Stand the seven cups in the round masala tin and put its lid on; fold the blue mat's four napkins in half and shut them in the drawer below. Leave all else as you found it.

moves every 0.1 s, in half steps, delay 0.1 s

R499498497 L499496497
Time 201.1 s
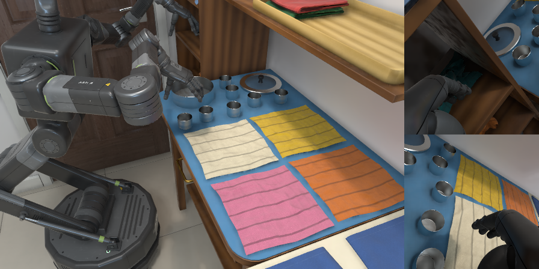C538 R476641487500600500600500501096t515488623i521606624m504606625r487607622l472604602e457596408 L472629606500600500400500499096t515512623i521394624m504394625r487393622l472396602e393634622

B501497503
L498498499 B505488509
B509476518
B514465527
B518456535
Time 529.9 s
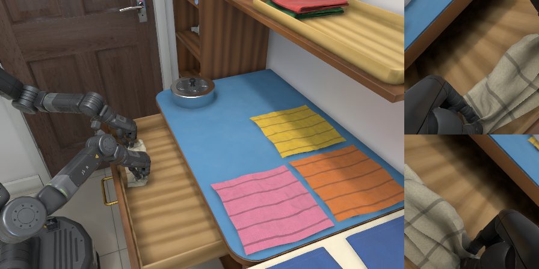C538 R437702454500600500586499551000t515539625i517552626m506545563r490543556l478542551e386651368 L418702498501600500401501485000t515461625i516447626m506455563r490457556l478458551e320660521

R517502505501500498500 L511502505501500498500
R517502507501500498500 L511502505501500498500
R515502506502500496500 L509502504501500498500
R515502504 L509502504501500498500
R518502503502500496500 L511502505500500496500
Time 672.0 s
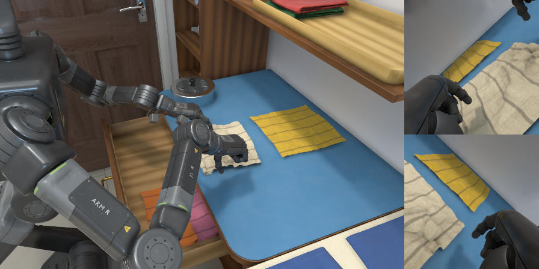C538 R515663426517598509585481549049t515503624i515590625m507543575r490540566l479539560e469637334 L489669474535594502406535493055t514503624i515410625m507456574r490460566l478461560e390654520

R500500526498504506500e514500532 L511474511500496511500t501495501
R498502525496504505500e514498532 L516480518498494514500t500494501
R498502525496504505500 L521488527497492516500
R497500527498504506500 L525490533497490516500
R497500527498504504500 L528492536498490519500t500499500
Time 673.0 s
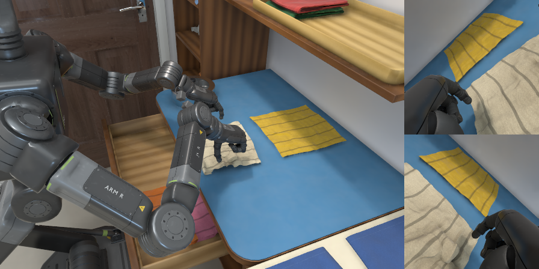C538 R515664438510599505589489544049t515503624i515590625m507543575r490540566l479539560e474638349 L499664486510599502402511481049t515497625i515410625m507456574r490460566l478461560e407646520

hold
hold
R502502501499504502500 L496498500
R506508502498510504500 L492500503
R509516504498516506500 L487500505499504502500
R511522505497520507500 L485500504499506502500
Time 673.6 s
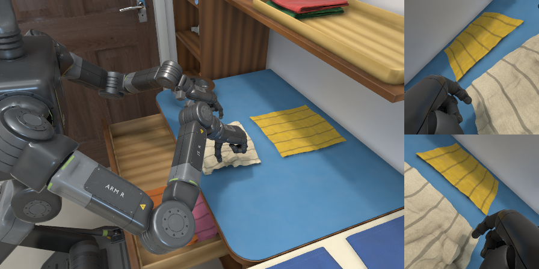C538 R516666438507600503592492538049t515503624i515590625m507543575r490540566l479539560e474639352 L497664486510599502402510483049t515497625i515410625m507456574r490460566l478461560e406646521

R512524507497522507500 L484500506501506503500
R513524506497520507500 L482502506e486492518
R507518503498514504500 L482502506500504500500e484494517
R504512502499508502500 L482500506499506502500
R501510498 L481502505499506502500
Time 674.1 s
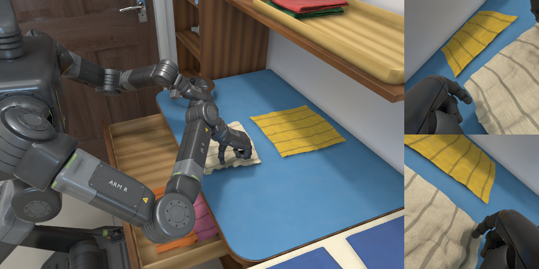C538 R519672440502600500597498524049t515503624i515590625m507543575r490540566l479539560e474641358 L493665488508600501401509487049t515497625i515410625m507456574r490460566l478461560e402645525

R499508497 L482500506499506502500
R498508499 L483500504499506502500
R498508499 L485500504499506502500
R498506499 L486502503
R499504497 L490500502502502501500
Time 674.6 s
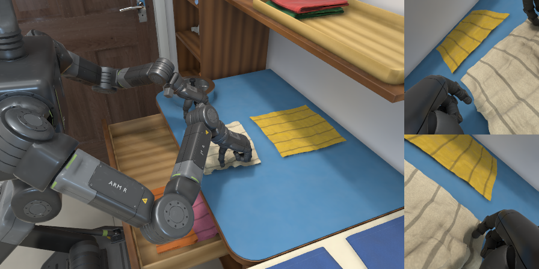C538 R519675440502600500597498524049t515503624i515590625m507543575r490540566l479539560e473642358 L489666490507600500401507492049t515497625i515410625m507456574r490460566l478461560e397644528

L496498500502502501500
L498498499
hold
Rt500501500
Rt500499500i500502500
R501502498t500493500i500507500
R503502499t500486499i500512499
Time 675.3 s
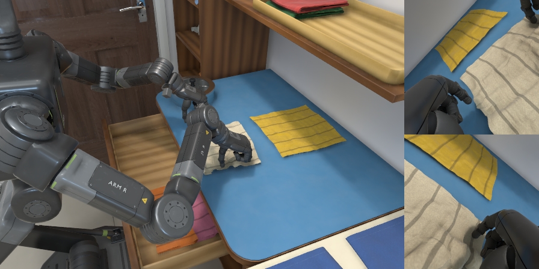C538 R519675440501600500597499524050t515502624i515592625m507543575r490540566l479539560e473642359 L488666490507600501400507493049t515497625i515410625m507456574r490460566l478461560e397644528

R503502499t501481497i501512499
R500502500t501482495i501508499
R502502501500500500500t501489495i500503499
R504500500
R504496500t500503502
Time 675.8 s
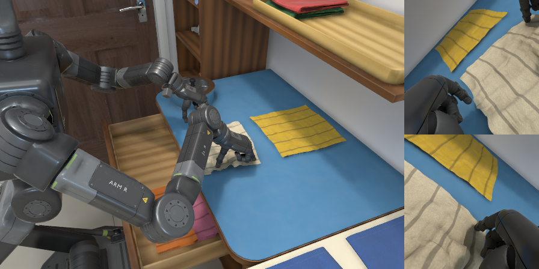C538 R520676440501600500597499523077t516482620i515604624m507543575r490540566l479539560e473642359 L488666490507600501400507493049t515497625i515410625m507456574r490460566l478461560e397644528

R504498500t499506503i500503499
R504498500
R504498500i500506498
R504500500t500503501
R504500500499500502500i500502499
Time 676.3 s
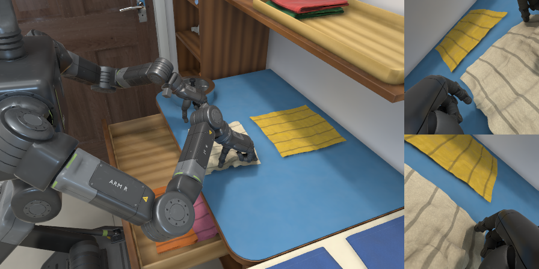C538 R522675440501600500597499523073t515486622i515606624m507543575r490540566l479539560e473641360 L488666490507600501400507493049t515497625i515410625m507456574r490460566l478461560e397644528

R504498500i500499500
R504498500t500504501
hold
hold
Rt500503501
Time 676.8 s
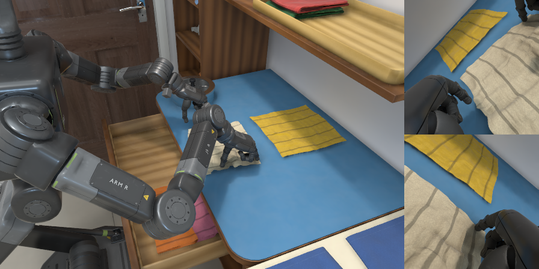C538 R522675441500600499597500523072t515488623i515605623m507543575r490540566l479539560e474641361 L488666490507600501400507493049t515497625i515410625m507456574r490460566l478461560e397644528

hold
Rt500503500
hold
Rt500504500
hold
Rt500502501
Rt500502501
hold
Rt500501500
hold
hold
hold
hold
hold
hold
Rt501501500
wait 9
Ri500499500
Ri500498500
Rt500509503i500489503
R498494499501498498500t500512502i500488502
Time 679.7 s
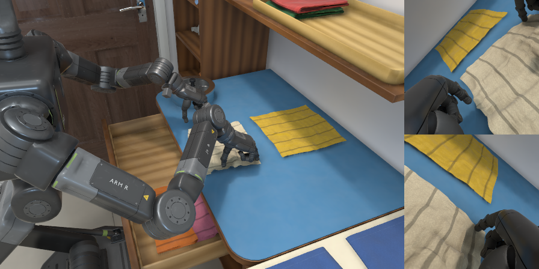C538 R523675441500600499597500523066t516492623i515603624m507543575r490540566l479539560e474641360 L488666490507600501400507493049t515497625i515410625m507456574r490460566l478461560e397644528

R498486499t499511502i500489502
R497478497502498496500t500505500
R495470496502496496500t500502500i500497500e507488488
R488472493502492496500t500512500i500486500m500500498r500500499l500500499
R481478490502488494500t500501500i500499500m499500500r500500501l500501500
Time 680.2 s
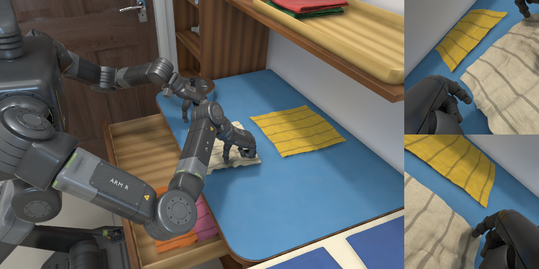C538 R522670440503600501596497527047t515504625i515588626m507543574r490540566l479539559e475639358 L488666490507600501400507493049t515497625i515410625m507456574r490460566l478461560e397644528

R469488480502484494500t500508500i500493500m500500499r500500499l500500499
R462492477502480494500t500495499i500506499m500500501r500500501l500500501
R459494474502478494500
R459496474505478493500i500505500
R459496474505478493500i500502500
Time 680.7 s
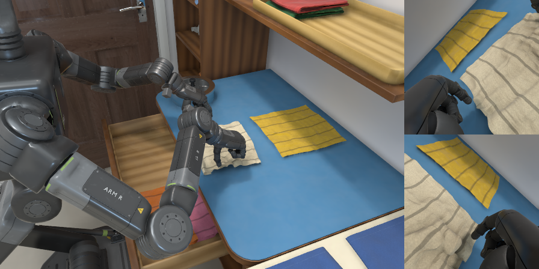C538 R512668434509600504589490544047t515504624i515590625m506543574r490540567l479539560e472640345 L488666490507600501400507493049t515497625i515410625m507456574r490460566l478461560e397644528

R462496477502480494500
R470496483502484496500
R479498489501490498500
R488498493501494498500
R494498498
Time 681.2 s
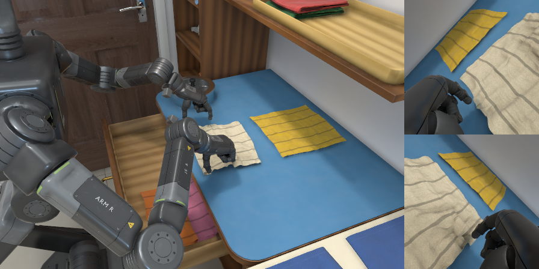C538 R506668431512599507582486555048t515504624i515590625m506543575r490540567l479539560e468640337 L488666490507600501400507493049t515497625i515410625m507456574r490460566l478461560e397644528

hold
hold
R499502502t500507500i500494500 L504502502500500496500t500496500i500505500
R499508506503502499500 L509506504499500491500
R499512508i500494500 L515512504500500489500t500496500i500505500
R500512504t500504500i500496500r500500499l500500499 L519514506500502489500t500496500i500504500
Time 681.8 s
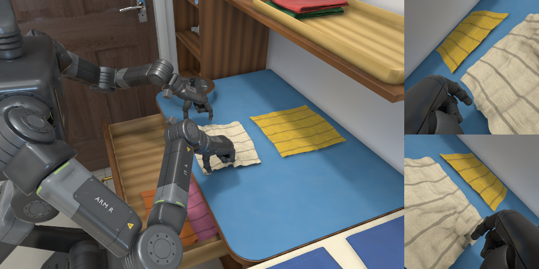C538 R506669432512599508583485554040t515509624i515585625m506543575r490540567l479539560e468641337 L490667491511599501401511493044t515494625i515414625m507456574r490460566l478461560e396645528

R499510502t500512500i501488500m500500497r500500497l500500498 L514514504501502492500
R497510501t500502500i500497500m500500499r500500499l500500499e501498498 L506512502501500494500t500497500
R497508501t500498500i500502500m500500501l500500501 L501514498i500503500
R500504500m500500502r500500501 L498512499t501491499i501511499m500500498r500500498l500500498
R497502501m500500501r500500501 L500508496t501500500i500501500m499500500r499500500l501500500
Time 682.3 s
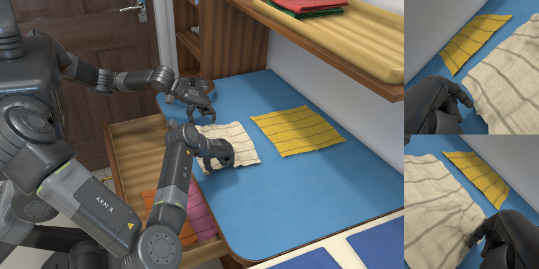C538 R506672432512599508583485554034t515513624i515581625m506543574r490540565l478539559e468641337 L493672491516599501401516494037t515490625i515419625m507456574r490460566l478461560e394647527

R497498503 L501502492t500501500i500497500r500500501
R496498505 L502500490t499503500m500500501r500500501l500500501
R496498505 L501498492
R497498503 L501496492
L501496494
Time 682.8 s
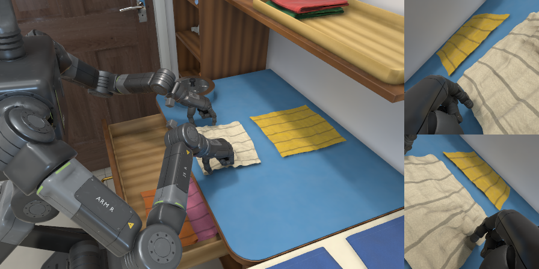C538 R505673433512599508583485554037t515511624i515582625m506543575r490540566l478539560e468641338 L494673490516599501401516494037t515489624i515418625m506456574r490460566l478461560e395648525

hold
hold
hold
R499498502 L499498497
L500498496
L499498493
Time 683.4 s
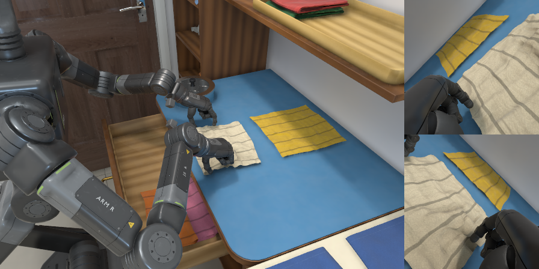C538 R505673434512599508583485554037t515511624i515582625m506543575r490540566l478539560e468642339 L494673489516599501402516494037t515489624i515418625m506456574r490460566l478461560e395648525

L499496493
R500500500 L500498496
L499500497
R498502499 L499504497499500502500
R498504499497500501500 L499504497500500504500
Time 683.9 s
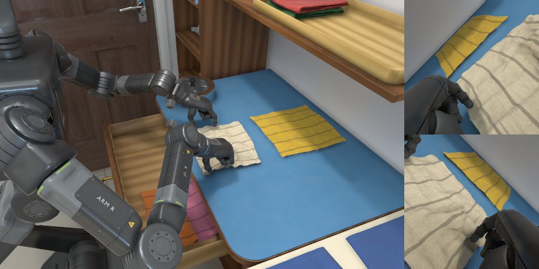C538 R506673434512599508583485554037t515511624i515582625m506543575r490540566l478539560e468642339 L494673488516599500401516494037t514489624i515418625m506456574r490460566l478461560e396648524

R500504500495500507500 L500502500501500507500t501500500
R502502501493500510500 L500504500500500511500
R502502501493500510500 L502504501499500513500
R500502500494500508500t499500500 L501504498500500511500
R500502500495500507500 L501504498499500508500t501501501
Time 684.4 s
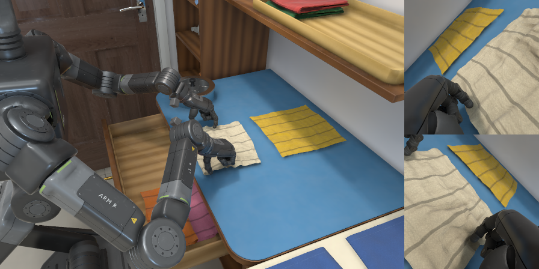C538 R506674434504600503583495555036t516512624i515582625m506543575r490540566l478539560e470641342 L494674488506600500400506494036t515488624i515418625m506456574r490460566l478461560e400647523

R500502500495500507500 L501504498499500508500
Rt499499501
hold
hold
Rt499492500i500505500 Lt502508500i500494500
Rt499485499i500511500 L498502499500500500500t503516499i500488500
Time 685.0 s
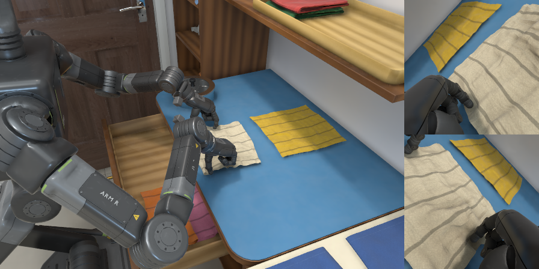C538 R506675434501600501584499555036t515512625i515582625m506543575r490540566l478539560e471640343 L495674488502600500400502494036t514488625i515418625m506456574r490460566l478461560e402646523

Rt499478498i500516500 L496502498t503524498i500484500
R496500498500500500500t500475496i500514500 Lt502530495i500486500
Rt500482496i500513498 Lt502526492i500488498
Rt501495499i500507498 L497498501t500512496i500492498
Rt501503501 Lt498497501
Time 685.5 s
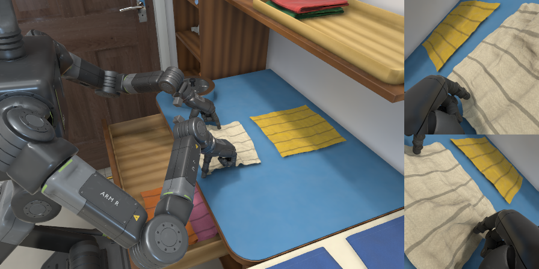C538 R505675434501600501584499555076t514483621i515604624m506543575r490540566l478539560e470640343 L494675487502600500400502494079t517521619i515397624m506456574r490460566l478461560e402647523

R498498499 L498498499500500500500t498491504
Rt500503501
R498498499499500502500 Lt499495502i500501500
R498498499
L496498498
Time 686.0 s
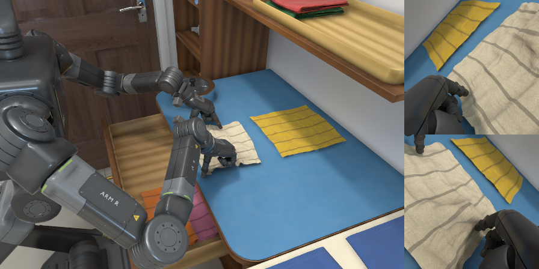C538 R505675434500600500584500555072t515487623i515605624m506543575r490540566l478539560e471640343 L494675488502600500400502494073t515513623i515395624m506456574r490460566l478461560e402647523

R496498498
hold
L498498499499500502500
hold
L498498499
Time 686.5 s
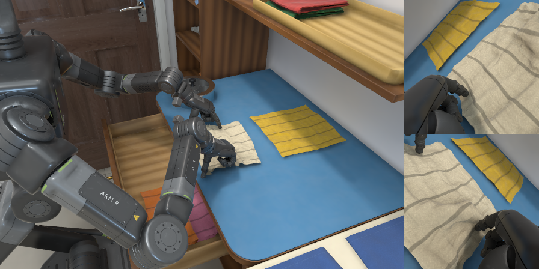C538 R505675434500600500584500555072t515488623i515605624m506543575r490540566l478539560e470640343 L494675487501600499400501494072t515512623i515395623m506456574r490460566l478461560e402647523

R498498499
hold
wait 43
L496496498502500496500
L496494498501500494500
L494494498501500492500
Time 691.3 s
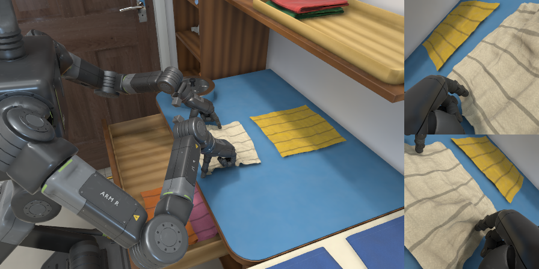C538 R505675434500600500584500555072t515488623i515605624m506543575r490540566l478539560e470640343 L493675487503600500400503494072t515512623i515395623m506456574r490460566l478461560e401647523

L494494498501500487500
L492492499501500487500
L492492499500500489500
R498498499 L491494496501500492500
L487498494
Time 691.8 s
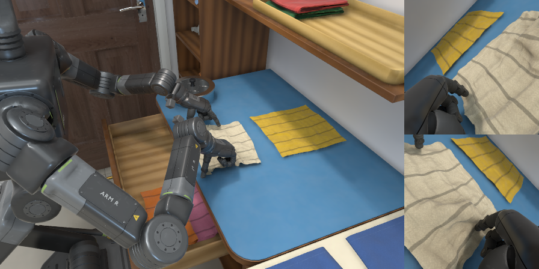C538 R505675434500600500584500555072t515488623i515605624m506543575r490540566l478539560e470640343 L492673487513599501401513494072t515512623i515395623m506456574r490460566l478461560e396648524

L487498494501500498500
L487498494t501500500
L485498494499500497500
L485498496t501501500
L485498496501500498500
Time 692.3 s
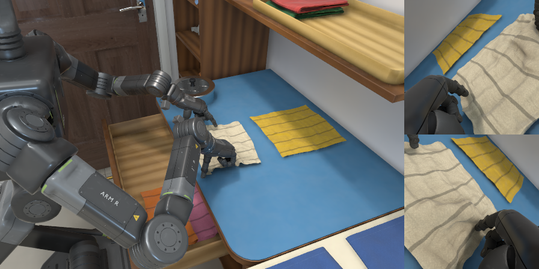C538 R505675434500600500584500555072t515488623i515605624m506543575r490540566l478539560e470640343 L489673486514599500401514494070t515510624i515395623m506456574r490460566l478461560e393649525

L485498494501500498500t501503499
R498498499 L485498494
L485498494499500497500
L487496494500500496500
L487496494
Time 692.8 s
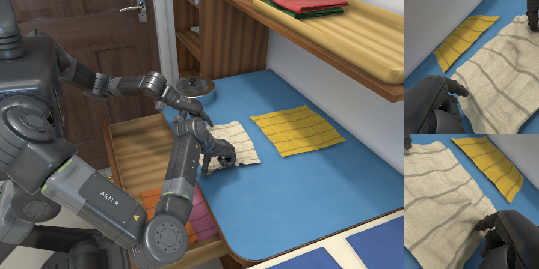C538 R505675434500600500584500555072t515488623i515605624m506543575r490540566l478539560e470640343 L485673484516599500402516494072t515512623i515395623m506456574r490460566l478461560e390650525

L487498494501500498500
L491498496
L494498498
hold
hold
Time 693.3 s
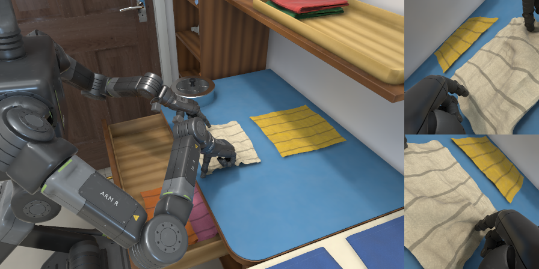C538 R505675434500600500584500555072t515488623i515605624m506543575r490540566l478539560e470640343 L484673484517599501402517494072t515513623i515395623m506456574r490460566l478461560e388650525

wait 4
Lt500500499
hold
hold
Lt499499501
hold
Lt500500501
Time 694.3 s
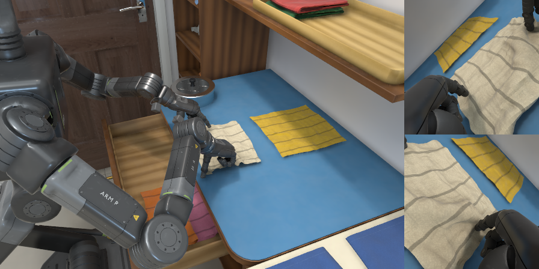C538 R505675434500600500584500555072t515488623i515605624m506543575r490540566l478539560e470640343 L484673484517599501402517494072t515512623i515395623m506456574r490460566l478461560e388650525

hold
hold
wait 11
R498494499t500511502i500489502 L500494500t500490502i500511502
R498488499t500516502 L500488500t500484502
R498478499501500498500t500514501i500491501 L500482500t500486501i500510501
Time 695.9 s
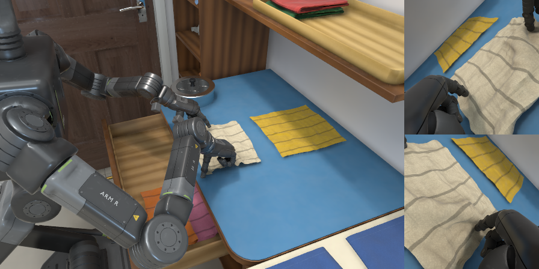C538 R505675434500600500584500555064t515493624i515600625m506543575r490540566l478539560e471640343 L484672484517599501402517494064t515507624i515401625m506456574r490460566l478461560e389650525

R498474499502500496500t500504500i500494500 L501478498499500502500t500496500i500506500
R502472501504502495500i500498500 L506478501500498504500t500498499i500504500
R506474502504504495500t500507500i500491501m500500499r500500499l501500499 L514480502500494504500t500494500i500508501m500500499r500500499l501500499
R510478507502508494500t500502500i500498500m500500499r500501500l501500500 L523482501500492504500t500499500i500501500m500501500r500499500l501500500
R515482511502510494500t500504500i500494500l500500499 L530484502498490504500r500499500e541496489
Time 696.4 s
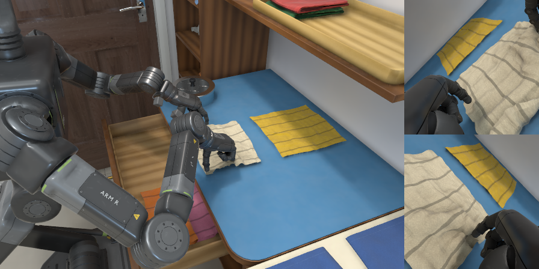C538 R506668434504600503585496553047t515505625i515589626m506543574r490540566l479539560e472639344 L486668484514599501401515491046t515495624i515412626m506456574r490460566l479461560e395649524

R517484512502512494500t500498500i500503500m500500501r500500501 L532488503498488504500t500502500m500500501r500500501e540494489
R517484512502512494500i500502500m500500501 L531488504500488504500
R513486510502510494500 L523488503501490503500
R508492506502506496500l501500501 L515492500501494503500
R501496503
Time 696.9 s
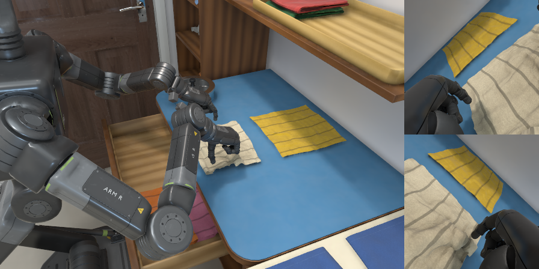C538 R511665437509600504589491544048t515504625i515590626m506543575r490540567l478539559e473639349 L494665485511599502402511481049t515497625i515410625m506456575r490460567l479461560e404648521

hold
hold
hold
R499498497 L494498498500500496500
R501498494 L490500493501500494500
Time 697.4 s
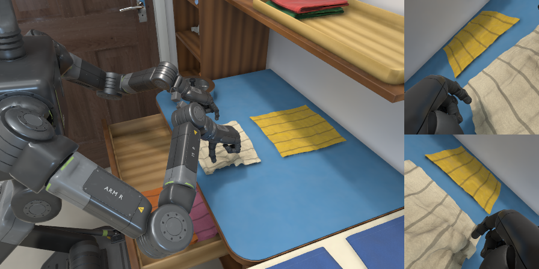C538 R511665438509600504589490544048t515504625i515590626m506543575r490540567l479539560e473639349 L494665485511599502402511481049t515497625i515410625m506456575r490460567l479461560e403648521

R502498490 L481502488501502492500
R503498488 L475506483502504490500
R503498488 L472506484503504488500
R503498488 L474506485501504487500
R502498490 L480504487502504490500
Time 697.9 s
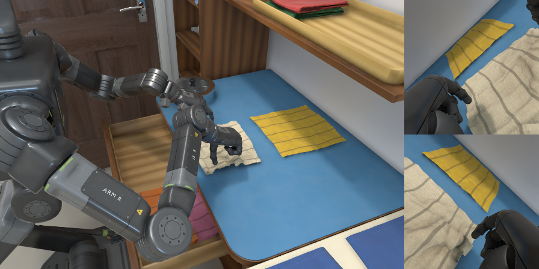C538 R512665435509600504589490544048t515504625i515590626m506543575r490540567l479539560e473639346 L489666481521598503404521484049t515497625i515410625m506456575r490460567l479461560e395651522

R501496492 L485502489501502492500
hold
R499498497
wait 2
L496500500
L491500501
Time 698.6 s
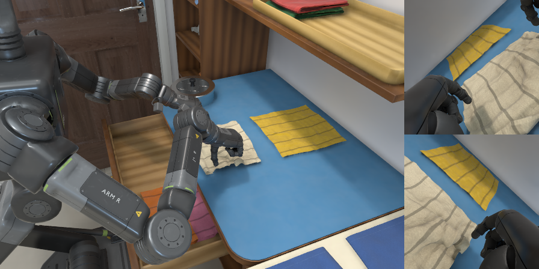C538 R512665434509600504589490544048t515504625i515590626m506543575r490540567l479539560e472639345 L487667480524597503404524485049t515497625i515410625m506456575r490460567l479461560e393652522

L486502503
L483504504
L483506504
L484504502
L486504503
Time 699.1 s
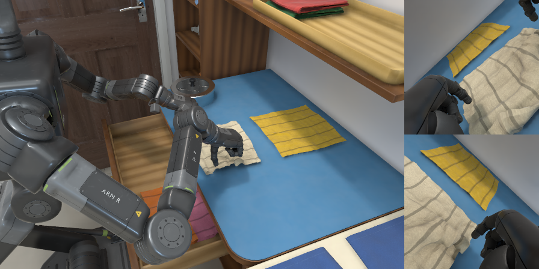C538 R512665434509600504589490544048t515504625i515590626m506543575r490540567l479539560e472639345 L483669481524597503404524485049t515497625i515410625m506456575r490460567l479461560e388652523

L485506504
L487506505
L487506505
L488506508
L490504509
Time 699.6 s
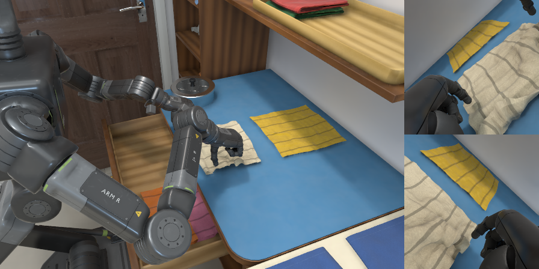C538 R512665434509600504589490544048t515504625i515590626m506543575r490540567l479539560e472639345 L480671483524597503404524485049t515497625i515410625m506456575r490460567l479461560e384651524

L492500509
L492498514
L493498517
L494498515
L494498515
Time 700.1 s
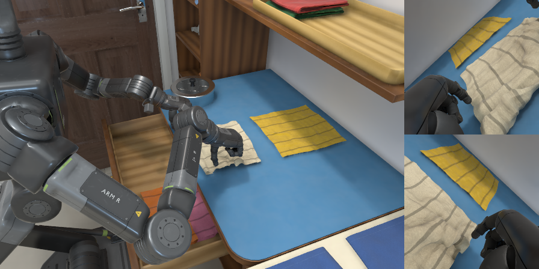C538 R512665434509600504589490544048t515504625i515590626m506543575r490540567l479539560e472639345 L478671486524597503404525485049t515497625i515410625m506456575r490460567l479461560e381649527

L493498517
L496492514
L502486512501500503500
L504480511500500504500
L507476509500500504500
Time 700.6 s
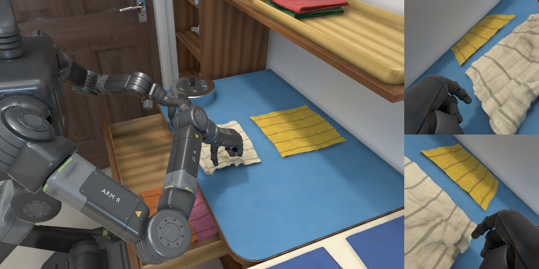C538 R512665434509600504589490544048t515504625i515590626m506543575r490540567l479539560e472639345 L478669490523597503404523485049t515497625i515410625m506456575r490460567l479461560e381647530

L512478507499500506500
L518484503499498506500
L523486501499498508500e538492499
L526488500499498508500e540492498
L524490499498498506500
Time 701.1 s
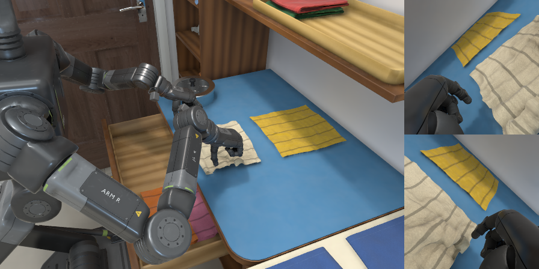C538 R512665434509600504589490544048t515504625i515590626m506543575r490540567l479539560e472638345 L482665492517599503403517484049t515497625i515410625m506456575r490460567l479461560e389645530

L516494498498500504500
L507494499499500502500
hold
hold
hold
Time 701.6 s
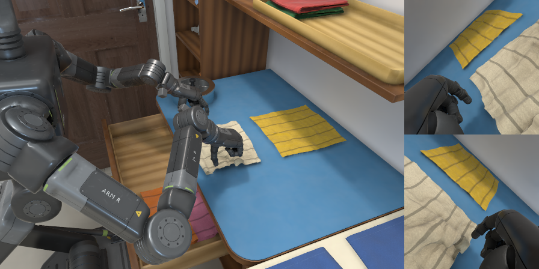C538 R512665434509600504589490544048t515504625i515590626m506543575r490540567l479539560e472639345 L485664492514599502402514483049t515497625i515410625m506456575r490460567l479461560e392645529

R501500503 L506502496501500503500
R504502506499502502500 L517504492
R506504511 L525506487500498504500
R507506514500500504500 L531506483499496506500
R507506514 L534508482499498508500
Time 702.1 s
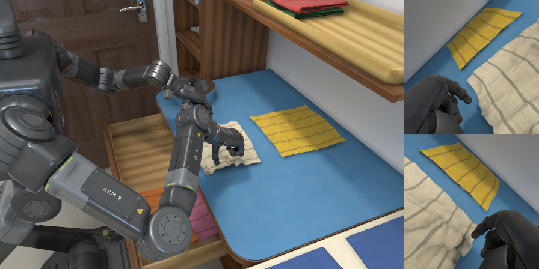C538 R513666436507600504590492543048t515504625i515590626m506543575r490540567l479539560e473639348 L491666489510599502402510482049t515497625i515410625m506456575r490460567l479461560e399646525

R507506514499500502500 L534508482499498508500
R503504512499500502500 L526506485499498506500
R503502508499500502500 L519502491
R501500503 L509500495
L501498498500500500500
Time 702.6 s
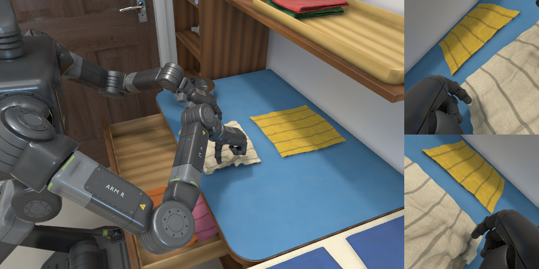C538 R515668439505600503590494543048t515504625i515590626m506543575r490540567l479539560e474639351 L497668486505600501402506481049t515497625i515410625m506456575r490460567l479461560e407646521

hold
hold
R502506501499500502500e506494501 L503506499499500502500
R504514502498498504500e505496504 L505514498
R504520502497498503500 L505518498498500504500
R504522502497500503500 L504520500
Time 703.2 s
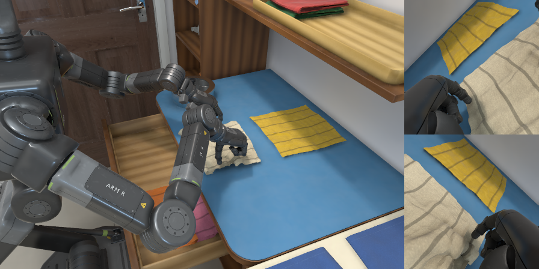C538 R516670439503600502590496544048t515504625i515590626m506543575r490540567l479539560e474639352 L498670486504600501402504481049t515497625i515410625m506456575r490460567l479461560e407647520

R501516503 L503518499501498503500
R500512500 L500512500
R498508499 L498506499500500500500
R498508499 L498506499
R498506499 L498506499
